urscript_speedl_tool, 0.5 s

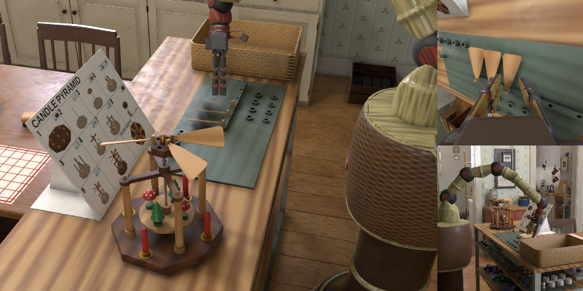R 19 835 1539, 1 91 -42, 7 42 91, 44. Base. Camera 907, 1 57 82, 100 -2 0

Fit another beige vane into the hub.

speedl(in_tool([0.000, 0.001, 0.063, -0.01, 0.00, 0.04]), a=5)
rq_move(169)
set_base([0.000, 0.000, 0.000])
